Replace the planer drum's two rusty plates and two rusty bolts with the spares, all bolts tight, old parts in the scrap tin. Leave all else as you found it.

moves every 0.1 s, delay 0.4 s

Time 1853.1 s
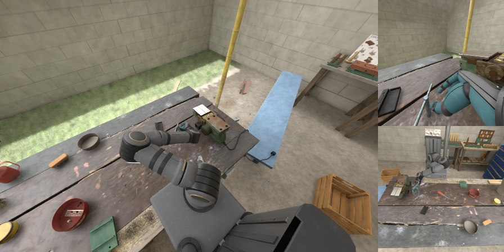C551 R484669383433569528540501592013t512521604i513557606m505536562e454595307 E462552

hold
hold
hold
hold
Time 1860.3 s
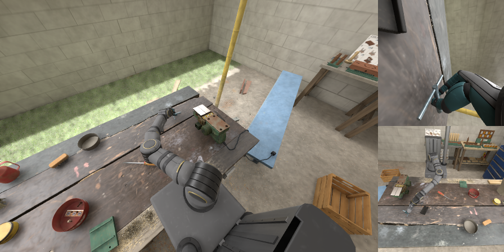C551 R472682429556577530458495591001t514528604i514546606m505538553e460625316 E462552

hold
R501499500
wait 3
R500503501501499502500
R501506502503497503500t500512496
R501509502504496503500e500499501
R501509502504496503500
hold
hold
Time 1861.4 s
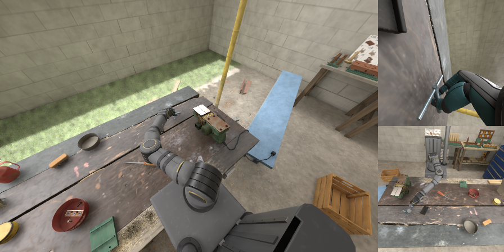C551 R472683429555578530458494591001t514528604i514546606m505538553e460625316 E462552

R501501501
hold
hold
hold
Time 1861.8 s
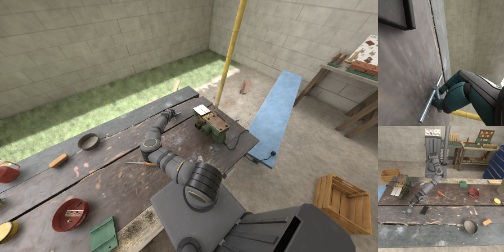C551 R472685429552578535455490589001t513528604i514546606m505538553e460624316 E462552

hold
R500501500
R500503500
R500505500
R501505500
R500500500t503511497
R501499501
